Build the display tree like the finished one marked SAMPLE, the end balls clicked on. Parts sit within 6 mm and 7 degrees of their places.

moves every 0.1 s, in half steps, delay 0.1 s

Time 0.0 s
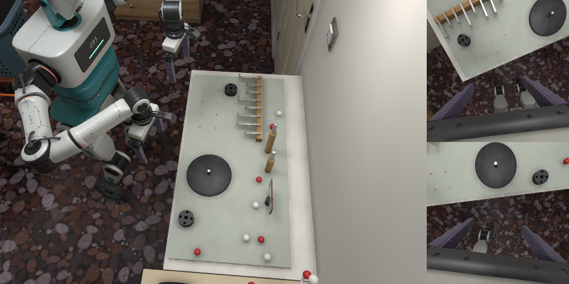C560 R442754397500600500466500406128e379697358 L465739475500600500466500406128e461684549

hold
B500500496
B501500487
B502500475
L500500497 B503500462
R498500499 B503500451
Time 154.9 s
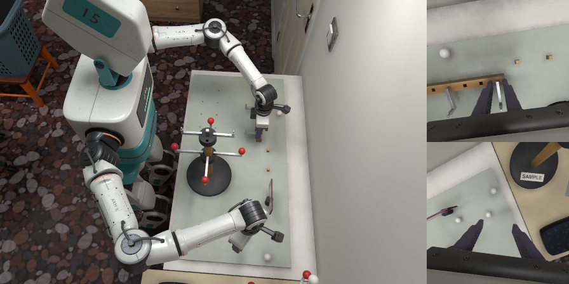C560 R522768316500600500439500421076e451697293 L545794433500600500492500400015e499707490

hold
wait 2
L500492500
L500480500
L500464500
L500452500
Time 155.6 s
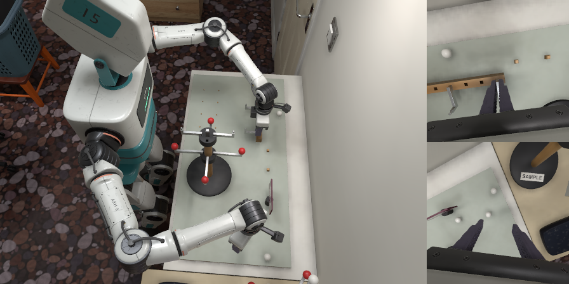C560 R522768316500600500439500421076e451697293 L545791433500600500492500400007e499706490

L498432499500494500500
L491408498500488500500
L479390494500480503500
L470380489500472503500
L461380484500466503500
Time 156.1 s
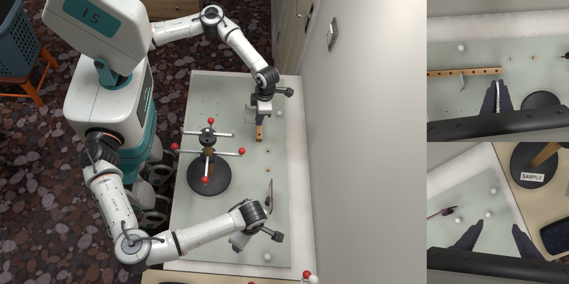C560 R522768316500600500439500421076e451697293 L542767432500600500504500400007e498696492

L454384481500462503500e481432498
L449388474500460503500
L444392470500458503500
L441396465499454502500
L439400458499452502500
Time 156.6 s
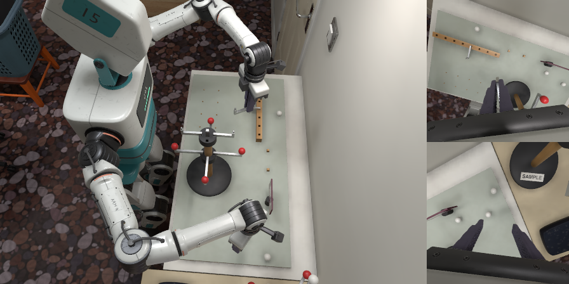C560 R522768316500600500439500421076e451697293 L528736425499600499541500409007e493678491

L437406451499452502500
L436412446499450502500e467442458
L434420439499448502500e463444450
L434428432499448502500e463452441
L435440422499448502500e463458434
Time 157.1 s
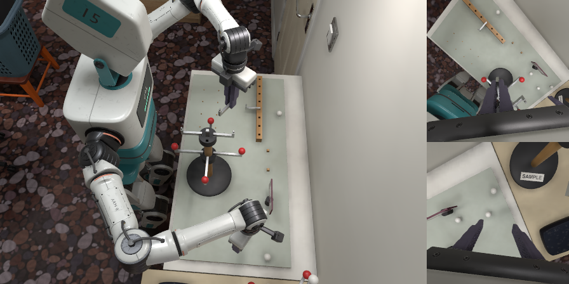C560 R522768316500600500439500421076e451697293 L510711410499600498579500438007e484662481

L435452412499448502500e461466425
L440474405497448500500
L450502406497452500500
L466526424497460500500
L482546455497472500500
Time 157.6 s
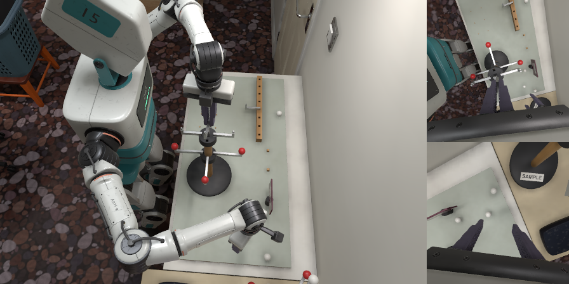C560 R522768316500600500439500421076e451697293 L494704386500600497598500481007e474654460

L494544482497484500500
L499526494
L501510498
L500504500
hold
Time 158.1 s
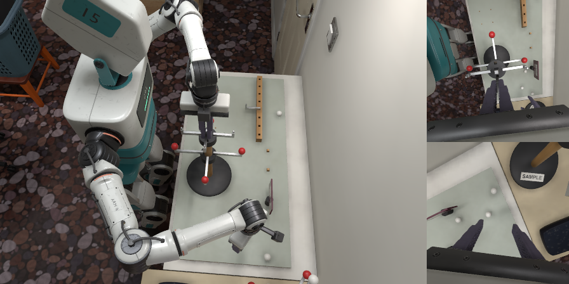C560 R522768316500600500439500421076e451697293 L492712382500600495600500492007e474656457

hold
hold
L502508501
L502518501
L500522500
L500522500
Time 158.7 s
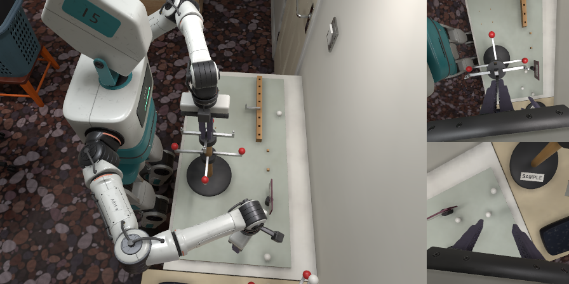C560 R522768316500600500439500421076e451697293 L492714382500600496600500492007e475657458

L500526500
L500528500
L500524500e500500503
L500518500
L500510500
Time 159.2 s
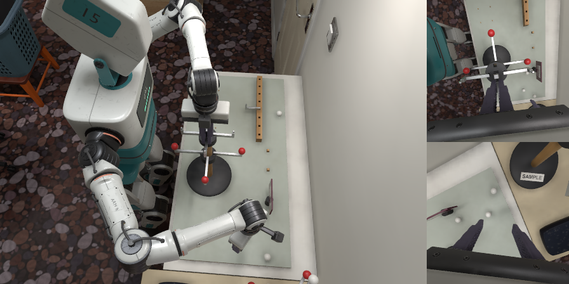C560 R522768316500600500439500421076e451697293 L493721382500600496600500492007e477658458

hold
hold
L500502500500500500519
hold
hold
hold
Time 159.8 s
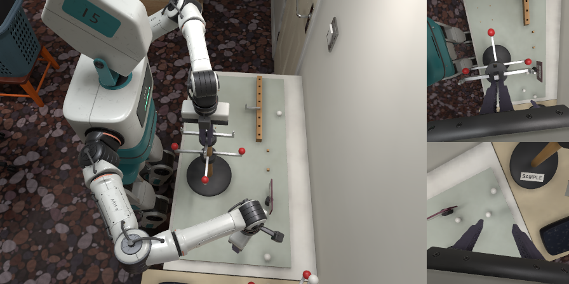C560 R522768316500600500439500421076e451697293 L492722382500600495600500492015e477658459

hold
hold
L500490500
L502474501
L500454503500498500500
L502432507
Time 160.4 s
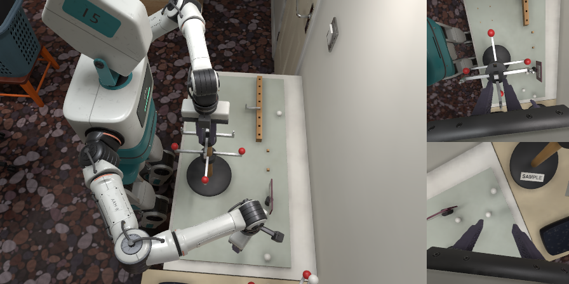C560 R522768316500600500439500421076e451697293 L493719382500600495600500492026e476657459

L512426523500490500500
L528436545502478501500
L546460571503468500500
L558486591503460500500
L563510597502458501500e511494578
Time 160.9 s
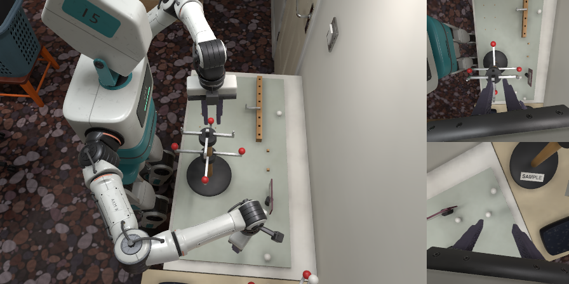C560 R522768316500600500439500421076e451697293 L499703392501600496600500507026e474653463

L563528597502458501500e510500577
L561540593503456500500
L561550590503456500500
L558558588502456501500
L555564585500456500500
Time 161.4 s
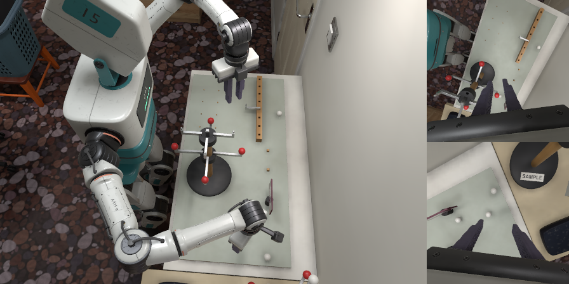C560 R522768316500600500439500421076e451697293 L516711418501600498588500547026e477654484

L553568581501456498500
L552572578503458500500e507520542
L551578574502458501500e509522536
L547582572502458501500
L544588569502460501500
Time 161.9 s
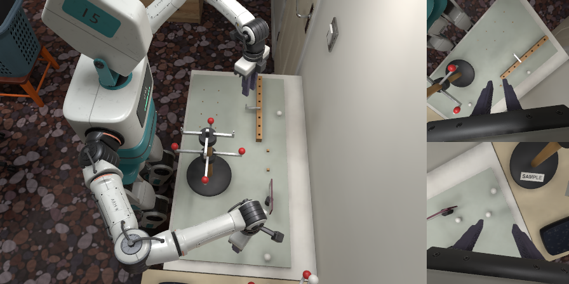C560 R522768316500600500439500421076e451697293 L532733442501600499558500582026e482662500

L544592566500462500500e522548536
L542594562501462498500e524556534
L539598557501464498500e523564532
L534604550500466500500e524566524
L529608544500470500500e524570522
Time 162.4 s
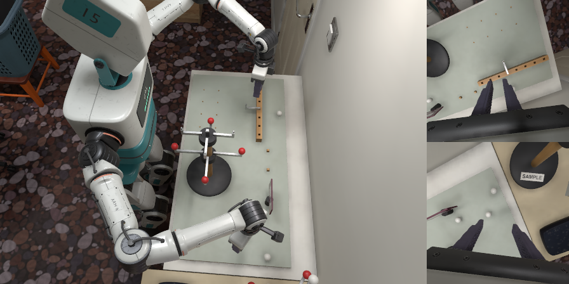C560 R522768316500600500439500421076e451697293 L543757458500600500528500596026e487675507

L522602533501476498500e520564514
L512590520500484500500
L507566508500492500500
L502538501
L500518500
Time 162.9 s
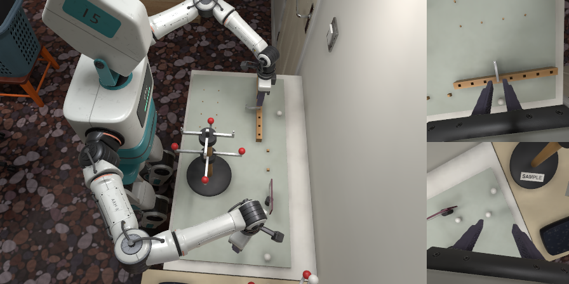C560 R522768316500600500439500421076e451697293 L548783466499600500508500600026e492690510

L500506500
hold
hold
L500514500
L500532500
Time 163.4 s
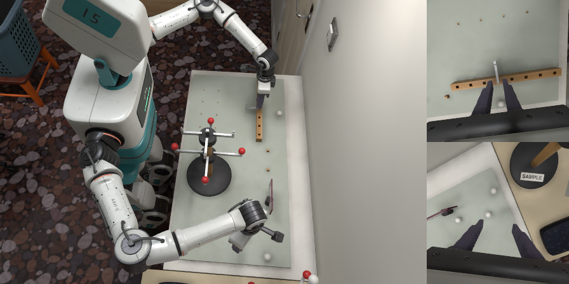C560 R522768316500600500439500421076e451697293 L548785466500600500508500600026e492691510

L500538500
L500534500
L498524499
L500514500
L500508500
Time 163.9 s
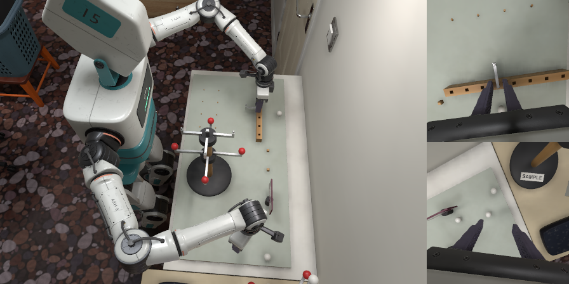C560 R522768316500600500439500421076e451697293 L547793466500600500508500600026e494696509

hold
L500500500
hold
L500498500500498500474
hold
L500500500
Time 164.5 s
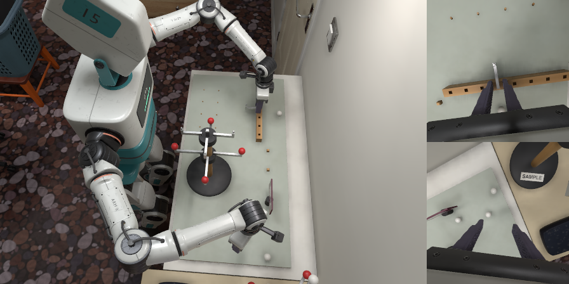C560 R522768316500600500439500421076e451697293 L548794466500600500508500600024e494696509

hold
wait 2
L500498500
L500488500
L500474500
L500460500
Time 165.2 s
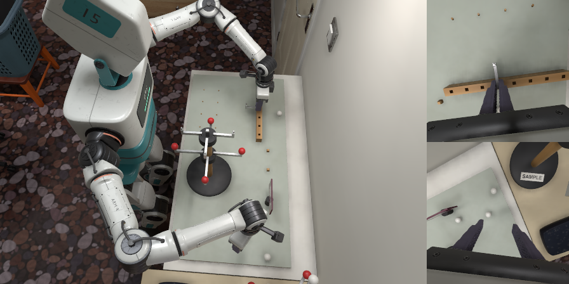C560 R522768316500600500439500421076e451697293 L548792466500600500508500600007e494696509

L500448500500502500500
L497428495500508500500
L490408484500514500500
L480396474502524501500
L471392463500532503500
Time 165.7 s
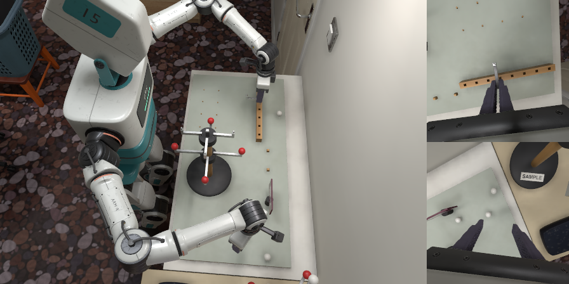C560 R522768316500600500439500421076e451697293 L546773464500600500516500599007e491687511

L464396453500536503500
L459400446502538501500
L455406441502540501500
L452412438500542503500
L450416434500544503500
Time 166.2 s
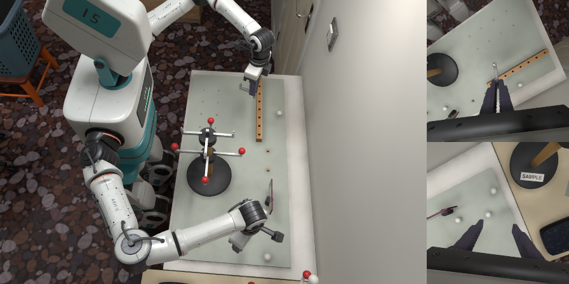C560 R522768316500600500439500421076e451697293 L535745450500600501550499587007e487675507

L450418431500544503500
L447422429502544501500
L444428426502546501500e490462448
L442432425500546503500
L444432423500544503500
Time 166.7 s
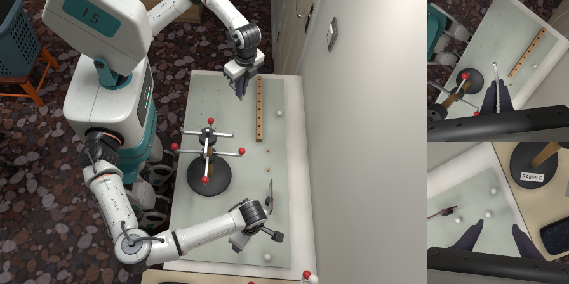C560 R522768316500600500439500421076e451697293 L520723430499600503582499557007e485665495

L442438422500544500500
L439442420500546500500
L437448416502546501500
L437458416502544501500
L444478423500540500500
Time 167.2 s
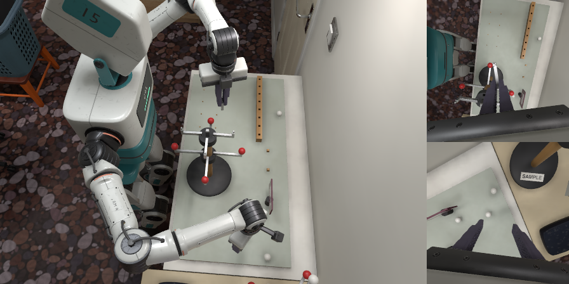C560 R522768316500600500439500421076e451697293 L503707408500600504599500517007e481658477

L453500437500534500500
L471524459500524500500
L487538481499516502500e505508494
L495532493499508502500
L500516500
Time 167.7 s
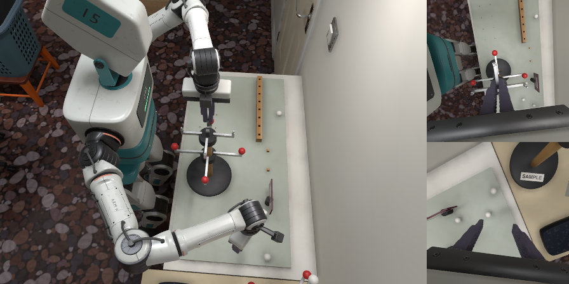C560 R522768316500600500439500421076e451697293 L494711396501600505600500492007e479659465

L500506500
hold
hold
L500510500
L500518500
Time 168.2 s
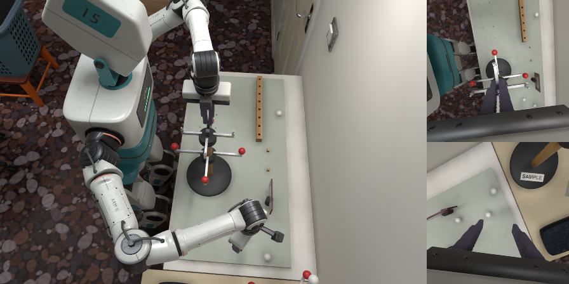C560 R522768316500600500439500421076e451697293 L494712396501600504600500492007e480659465

L502522501
L502522501
L500524500
L500528500
L500526500
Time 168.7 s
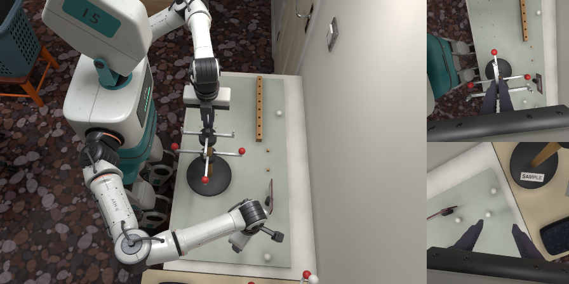C560 R522768316500600500439500421076e451697293 L494719396501600504600500492007e482661466

L500520500
L500510500
hold
hold
R500500500500500500468 L500504500500500500537
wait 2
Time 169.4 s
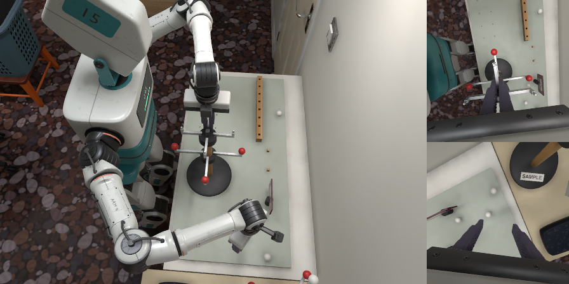C560 R522768316500600500439500421076e451697293 L494722396501600504600500492007e483662467

hold
hold
hold
hold
hold
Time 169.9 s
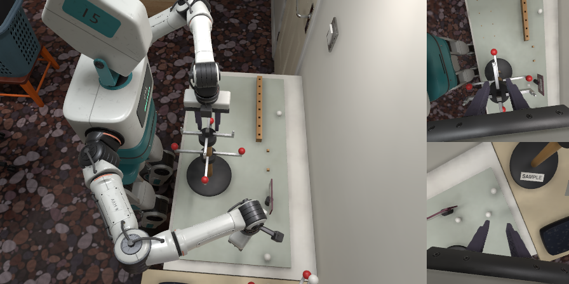C560 R522768316500600500439500421044e451697293 L494722396501600504600500492043e483662467

R503504505500496500500 L498490499
R507510516500490500500 L500472497
R517520539500478500500 L503448500500502500500
R529528570498466499500 L503426505500504500500
R537532591498460499500 L515416525500510500500
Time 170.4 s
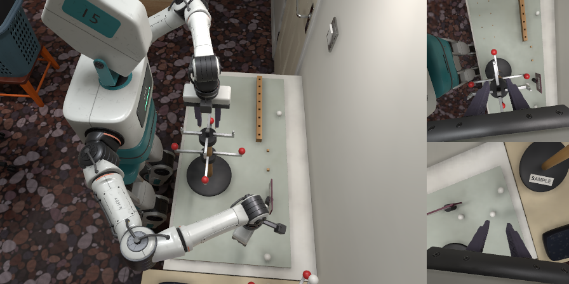C560 R525771323500600500449500414044e454697295 L494714396501600504600500491044e481661466

R541536602500458500500 L535416559500522500500e484472533
R541538605500458500500 L552438588498530499500e488474562
R538540603500462500500 L561474606497534500500e495484583
R533542583501470498500 L561514609499534502500e507504593
R523544557501480498500 L561544603500534500500e520526593
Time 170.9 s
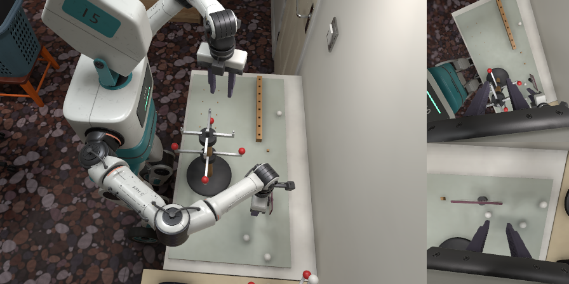C560 R536782350499600499485499401044e472700309 L506699416501600502594499467044e478655478

R512538530501490498500 L555568594500536500500e525544590
R505528509501496498500 L550584587500534500500e522552584
R501516498 L545594581500532500500e518556576
R498508499 L543600574500532500500e514558568
L540604568500530503500e512560561
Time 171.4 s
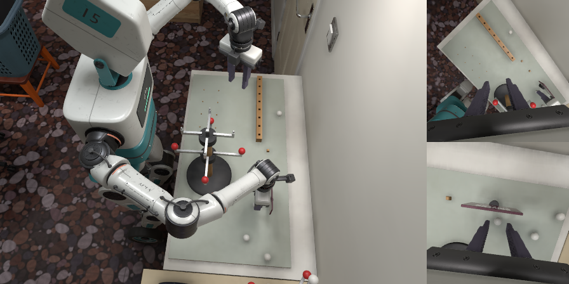C560 R538789356500600500492500400044e478704315 L521721441502600501579499438044e483667503

L535608565500528503500e508560553
L533614560500528500500e505560548
L533616555500526500500e505568545
L529610550500524500500
L524602543500520500500
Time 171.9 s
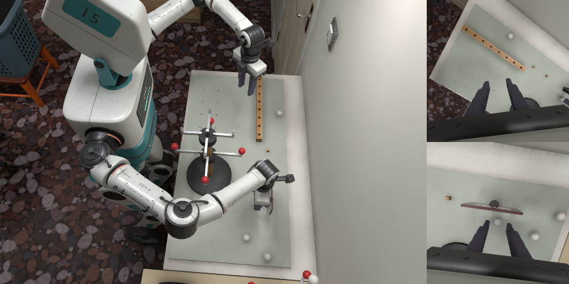C560 R538789356500600500492500400044e477704315 L531752458500600500560500420044e486684518

L518582532500514500500
L512554520500510500500
L507528511
L502510504
hold
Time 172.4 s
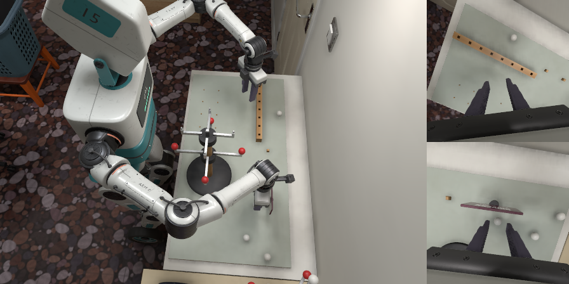C560 R538790356500600500492500400044e477704315 L534768464500600500551500414044e486695522

L500500500
hold
R500508500
R500524500
R500536500
R500538500
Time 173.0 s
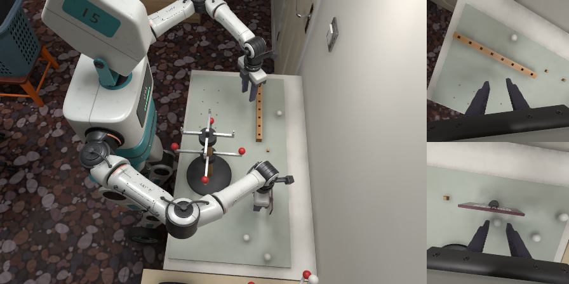C560 R538793356500600500492500400044e478705315 L534768464500600500551500414044e486695522

R500532500
R501520498
R502512501
hold
R500500500
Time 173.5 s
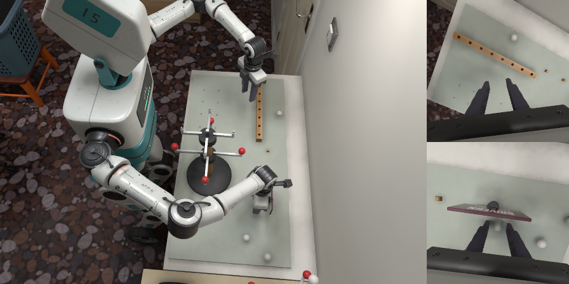C560 R538799356500600500492500400044e478709316 L534768464500600500551500414044e486695522

hold
hold
R500500500500500500460
R500500500500500500460
R500500500500500500460
hold
R500500500500500500460
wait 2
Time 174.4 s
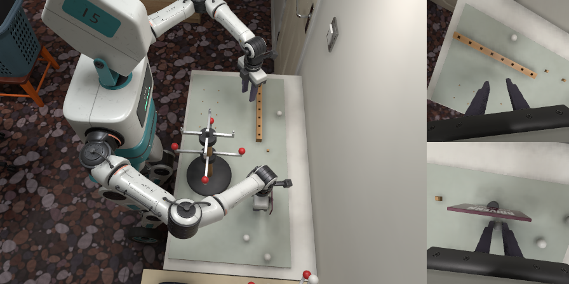C560 R538799356500600500492500400023e478709316 L534768464500600500551500414044e486695522

hold
R500490500
R500472500
R499442502e497464497
R495412503e492450494
R487388503499500502500
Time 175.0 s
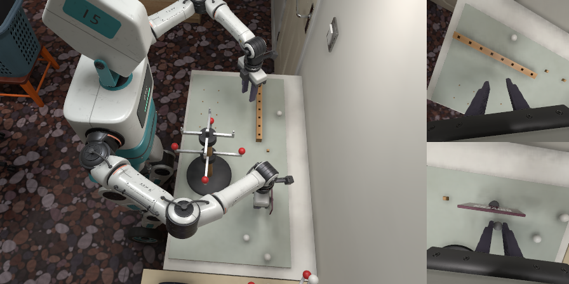C560 R538790356501600500492500400023e478705316 L534769464500600500551500414044e486695522

R481376505
R474376507
R467376509 L500500500
R459378513
R452380515e474444494
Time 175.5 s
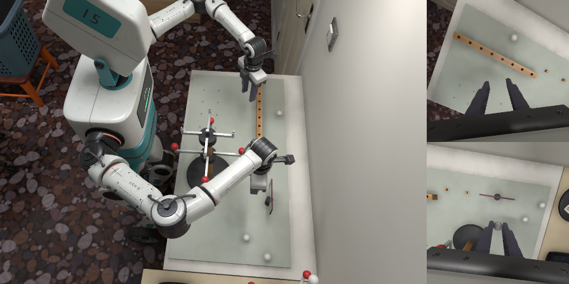C560 R531756358501600500492500400023e472690312 L534768464500600500551500414044e486695522

R446384516e473444496
R441388516e474452497
R435390520e473454499
R430394520e472454503
R425396519e468450505
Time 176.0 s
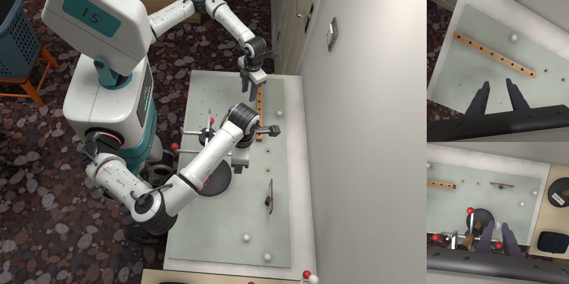C560 R513721363501600499492500400023e463674311 L534768464500600500551500414044e487695522

R422400520e457438509
R424410521e447432511
R429424517e453446511
R446452513
R467490506
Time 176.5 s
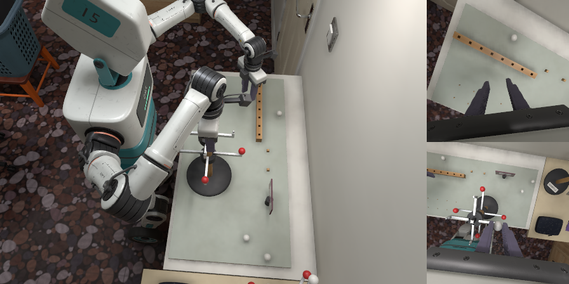C560 R493699368501600499492499400023e451660313 L534768464500600500551500414044e486695522

R485512503
R494516501
R500510500
hold
hold
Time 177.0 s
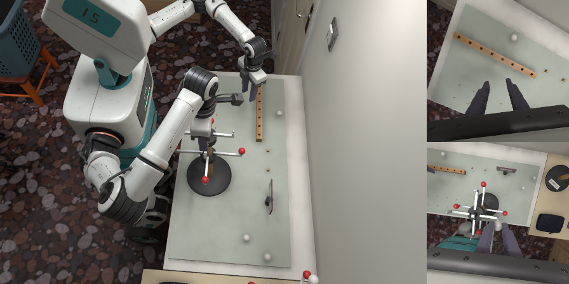C560 R491702369500600500492500400023e451661311 L534768464500600500551500414044e486695522

hold
R501520498
R503540497
R503540497
R500530500
R499522502e495504493
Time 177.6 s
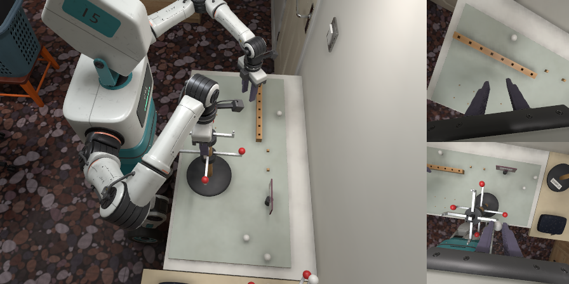C560 R492708368500600499492499400023e451663309 L534768464500600500551500414044e486695522

R500516500
R500512500
R500510500
R500506500
hold
